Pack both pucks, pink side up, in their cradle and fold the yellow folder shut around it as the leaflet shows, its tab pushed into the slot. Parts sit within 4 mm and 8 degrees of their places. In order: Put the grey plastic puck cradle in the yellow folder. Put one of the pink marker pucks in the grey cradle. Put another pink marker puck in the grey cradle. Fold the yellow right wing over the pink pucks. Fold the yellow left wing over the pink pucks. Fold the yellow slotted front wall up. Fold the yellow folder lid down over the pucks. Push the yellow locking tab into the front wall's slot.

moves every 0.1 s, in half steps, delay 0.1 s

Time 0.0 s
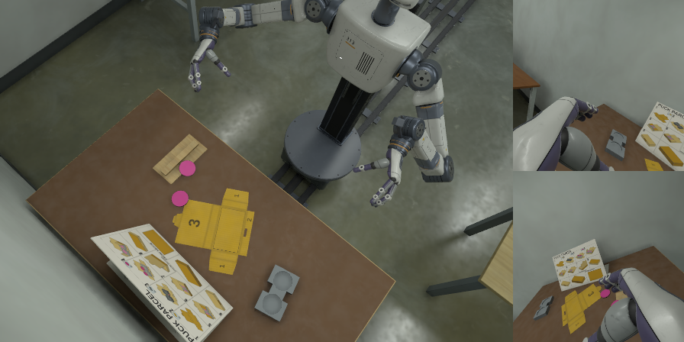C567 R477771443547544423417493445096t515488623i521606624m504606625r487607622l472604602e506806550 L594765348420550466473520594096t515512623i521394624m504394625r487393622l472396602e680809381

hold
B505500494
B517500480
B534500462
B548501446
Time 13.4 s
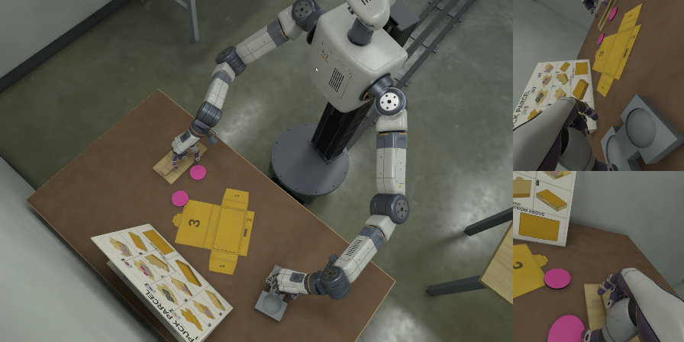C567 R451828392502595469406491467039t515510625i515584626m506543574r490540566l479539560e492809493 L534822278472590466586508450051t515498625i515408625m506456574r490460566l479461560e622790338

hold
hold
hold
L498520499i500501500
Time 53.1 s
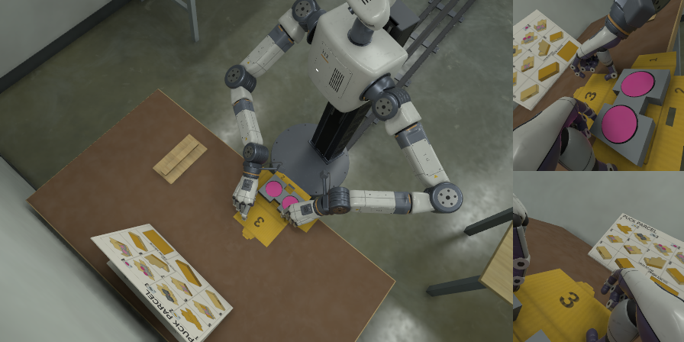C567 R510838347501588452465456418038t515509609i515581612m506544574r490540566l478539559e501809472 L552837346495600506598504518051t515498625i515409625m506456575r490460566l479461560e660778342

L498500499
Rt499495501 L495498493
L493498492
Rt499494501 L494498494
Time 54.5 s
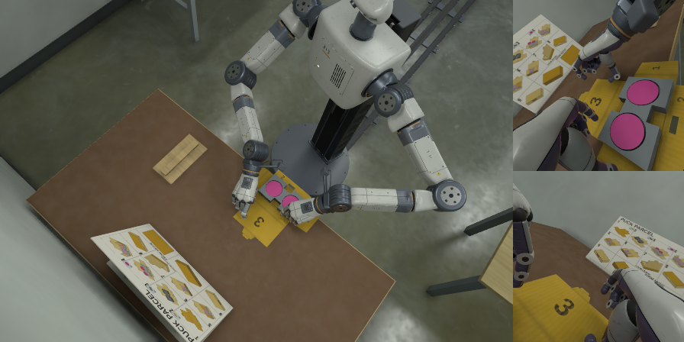C567 R509833347501588452464456418044t514503611i515581612m506544574r490540566l478539559e501803472 L551830346495600506598504517051t515498625i515409625m506456575r490460566l479461560e659771342

Rt501506500
hold
Rt500501500
hold
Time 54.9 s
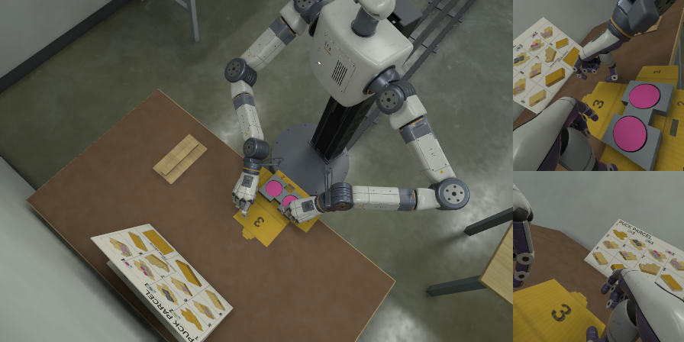C567 R509829347501588452464456418035t515512611i515581612m506544574r490540566l478539559e501800472 L551826346495600506598504518051t515498625i515409625m506456575r490460566l479461560e659768342

hold
hold
R497500501 L497500501 B500500501
R495500504 L495500502500502500500 B500500503
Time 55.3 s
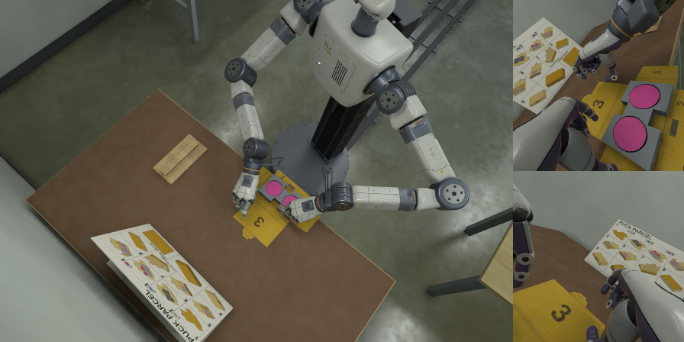C567 R509829347501588452464456418034t515513611i515581612m506544574r490540566l478539559e501800472 L551826346495600506598504518051t515498625i515409625m506456575r490460566l479461560e659768342

R491500509500502500500 L489500503 B500500505
R487500511500504500500 L485500506500504500500 B500500507
R484500512500504500500 L483500506500504500500 B500500509
R481500514500504500500 L480500507500504500500 B500500511
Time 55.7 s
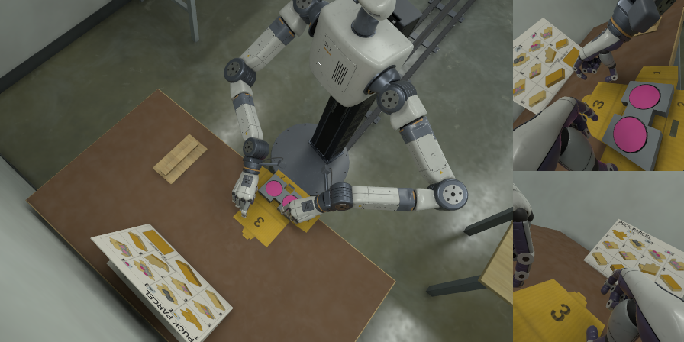C567 R509829348500588452464455418034t515513611i515581612m506544574r490540566l478539559e501800472 L551826346495600506598504517051t515498625i515409625m506456575r490460566l479461560e659770343

R477500517500506500500 L476502510500506500500 B500500513
R472500521500506500500 L474502513500506500500 B500500514
R471500523500506500500 L469500515500506500500 B500500516
R468500525500508500500 L466498516500508500500 B500500517
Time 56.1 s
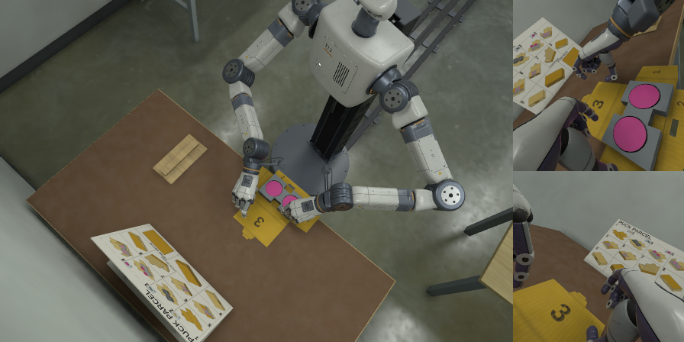C567 R509829348501588452465455418034t515513611i515581612m506544574r490540566l478539559e499801472 L551826346495600506598504517051t515498625i515409625m506456575r490460566l479461560e659775344

R467500527500508500500 L464500515500508500500 B500500519
R463500530500508500500e485500531 L464500516500508500500 B500500520
R462500532500510500500e483498531 L460502519500510500500 B500500522
R459500532500510500500e484502532 L457500520500510500500 B500500523
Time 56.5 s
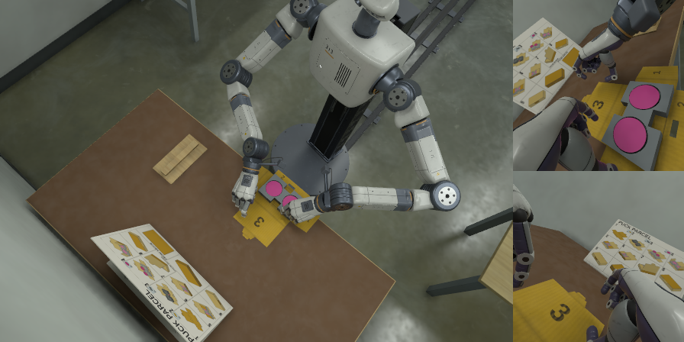C567 R509829348500588452464455418034t515513611i515581612m506544574r490540566l478539559e497802472 L551826346495600507598504517051t515498625i515409625m506456575r490460566l479461560e659780346

R458500534500510500500e486504533 L454500520500510500500 B500500524
R456500535500510500500e484504537 L455500519500510500500 B500500524
R455500537500510500500 L454500520500510500500 B500500524
R455502537500510500500 L453500522500510500500 B500500525
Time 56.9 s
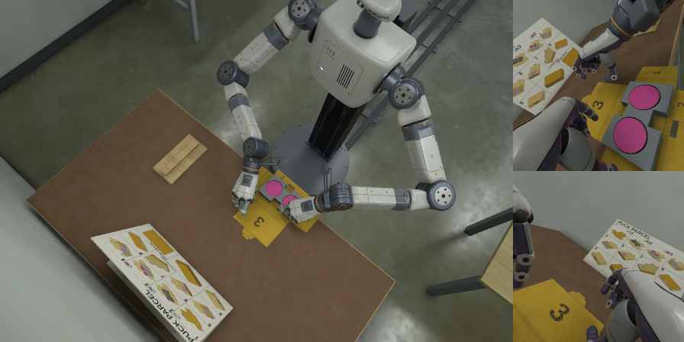C567 R509829348500588452464455418034t515513611i515581612m506544574r490540566l478539559e494802471 L550826346495600507599503517051t515498625i515409625m506456575r490460566l479461560e659785348

R452500537500512500500 L451498523500510500500 B500500526
R455500537500510500500 L452500521500510500500 B500500526
R455500537500510500500 L452500521500512500500 B500500526
R454500538500510500500e483496539 L452500521499512502500 B500500526
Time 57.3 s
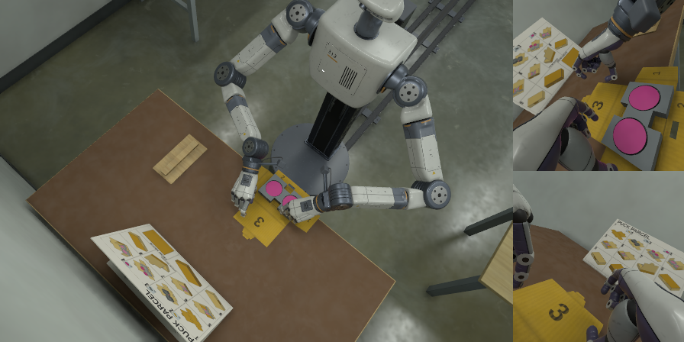C567 R508829348500588452464455418034t515513611i515581612m506544574r490540566l478539559e491803471 L550826346496600507599503517051t515498625i515409625m506456575r490460566l479461560e658790350

R454500538500512500500e481496538 L452500524500510500500 B500500526
R455500537500512500500 L453500522500510500500 B500500525
R458502534500510500500 L454500520500510500500 B500500524
R457500536500510500500 L455500519500510500500 B500500523
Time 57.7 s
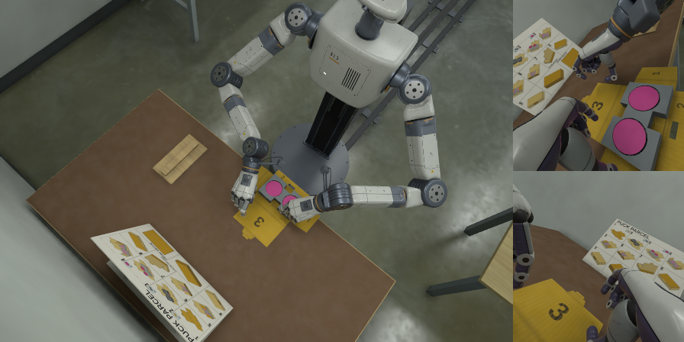C567 R508829348500588452464455418034t515513611i515581612m506544574r490540566l478539559e488803470 L550826346495600507599503517051t515498625i515409625m506456575r490460566l479461560e657793353

R459500532500508500500 L460500519500510500500 B500500522
R461500533500508500500 L460500519500510500500 B500500522
R466500529500508500500 L463500518499508502500 B500500521
R467500527502510501500 L464500516500508500500 B500500519
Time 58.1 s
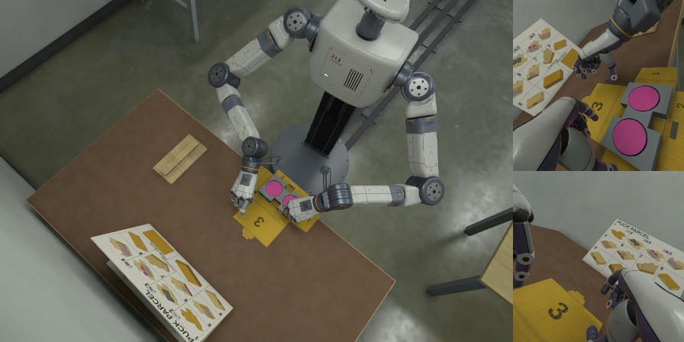C567 R508829349500588452464455418034t515513611i515581612m506544574r490540566l478539559e486803469 L550826346495600507599503516051t515498625i515409625m506456575r490460566l479461560e656794356

R468500525502508501500e486492524 L467500514498508499500 B500500518
R469500524500506500500e486490524 L470500513500506500500 B500500516
R473500519500506500500e489492524 L473500512500506500500 B500500515
R479500518500506500500 L475500511 B500500513
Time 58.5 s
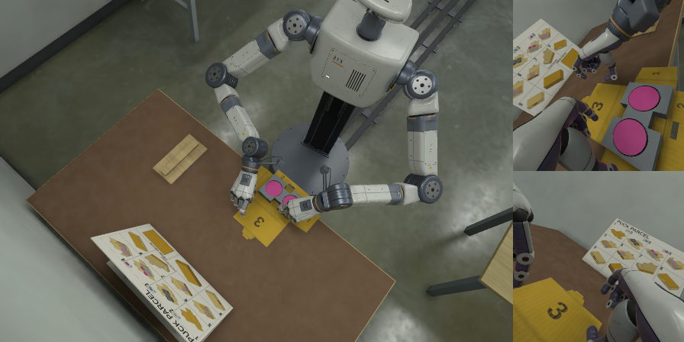C567 R508829348500588452464455418034t515513611i515581612m506544574r490540566l478539559e483802468 L549826346496600506599503516051t515498625i515409625m506456575r490460566l479461560e655795358

R481500517500504500500 L479500509500504500500 B500500511
R483500514500504500500 L484500507500504500500 B500500509
R487500511 L487500507 B500500507
R491500509500502500500 L488500505500502500500 B500500506
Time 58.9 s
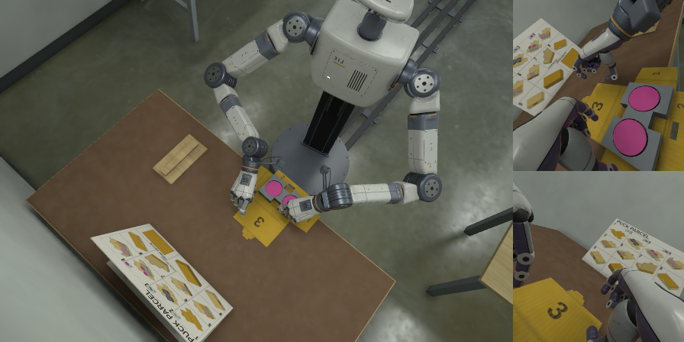C567 R508829349500588452464455418034t515513611i515581612m506544574r490540566l478539559e482801468 L549826346496600507599503516051t515498625i515409625m506456575r490460566l479461560e655795359

R493500505
L497500501 B500500502
hold
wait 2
R504500518t500499501i500501501 L499500502501498503500t500498500i500504500
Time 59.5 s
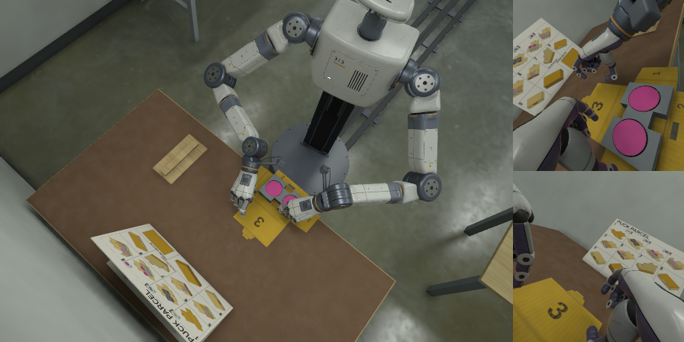C567 R508829349500588452464455418034t515513611i515581612m506544574r490540566l478539559e482801468 L549826346496600507599503516051t515498625i515409625m506456575r490460566l479461560e655795360

R506500538t500498503i500502503 L498500503499494506500t500492501i500510501m500500498r500499499l500500498
R510500565499500502500 L497500505499492511500t500498498i500502497m500500499r500499500l500500499
R514500583t500498503i500502503 L497500510499490513500t500497495i500502493
R517502597501500503500e485490576 L494500510500486516500t500497495i500500496m500500501r500500501l500500501
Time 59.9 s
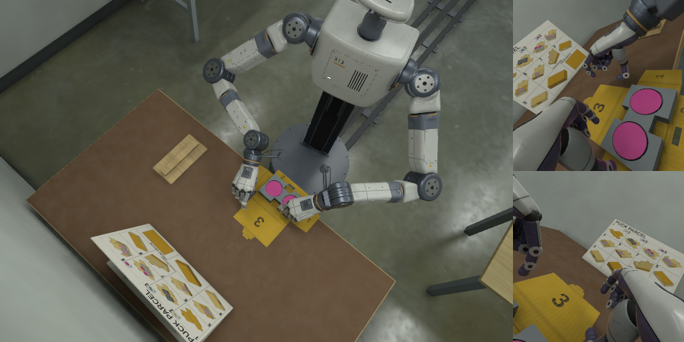C567 R509829355500588452464455418037t515511613i515583615m506544574r490540566l478539559e481802474 L549826347492599506598507520042t515493625i515416625m506456573r490460565l479461559e656797361

R518504599501500503500e485484581 L493500512499484518500t501490500i501508501m500500499r500500498l500500499
R519506602501500503500e488482583 L491500511498484520500t500501499i500500498m500500501r500501500l500500501
R519508602499500502500t500500499i500499499e495482584 L493502512498484520500t500499493i500501492
R525516596498502503500e500486578 L493502512498484520500t499502493i499498492r500500501
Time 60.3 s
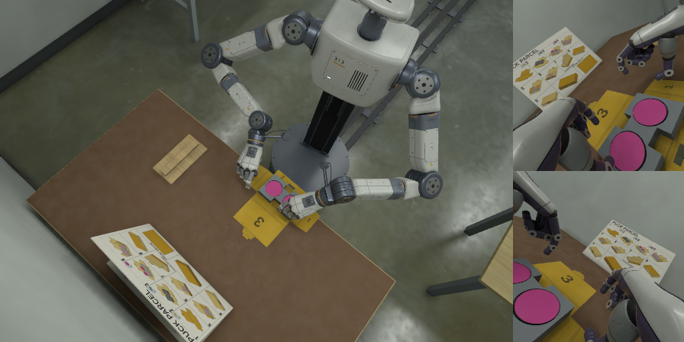C567 R513830377498587452465454418039t515510615i515584616m506544574r490540566l478539559e478799490 L547826349478597504593520530037t516489621i516419621m506456574r490460565l479461559e660801364

R530526590495504504500t500502498i500498498 L494502510498484520500t500498491i500501493
R536538563494506503500t500505500i500496500m500500499 L491502511498484520500t500495499i500505499m500500499r500499499l500500499
R535548535491508504500t500502497i500498497m500499500 L491504511498482520500t501488498i502512497m500500497r500500497l501500497
R523548504491510504500t500504500i500496500m500500499 L491502511498482520500t500500498i500499499m500501500r500500501l501500500
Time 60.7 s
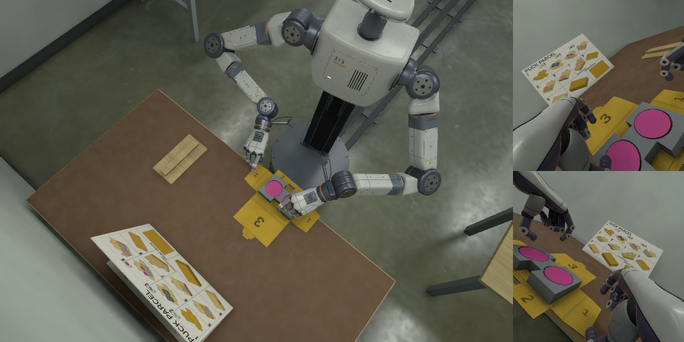C567 R518834392494586449464451421036t515512614i515582615m506544574r490540566l478539559e480799504 L545826351466594500587531539035t515487613i515419613m506456574r490460566l478461560e663807370

R511540488494508503500t501508499i501492499m500500497r500500497l501500498 L493504512498484520500m500500501l500500501
R501522487t500501500i500499500m500501500r500501500l501500500 L492502510499486518500i499493500r500500502
Rt500497498i500504498m500500501r500500501l500500501 L492504510498488515500
Ri499506498 L493502508499490511500
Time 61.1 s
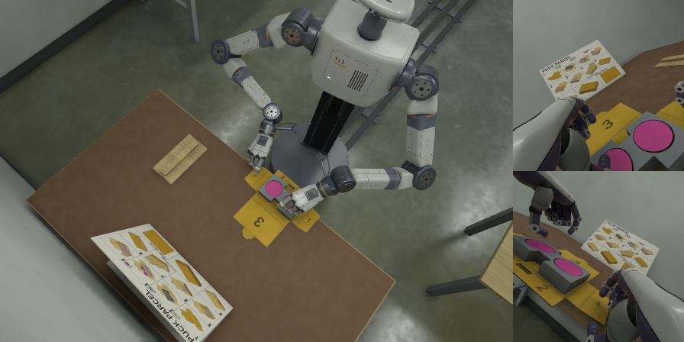C567 R521842391490583445461446425026t516518613i516575614m506544572r490540564l479539558e487807504 L543827353454589495577542548034t515486611i515419612m506457574r490460566l479461560e664815378

R499500497 L497504505500492509500
R496502486498502499500 L499510502
R491504475 L499522502
R488498473500500500500 L500524500
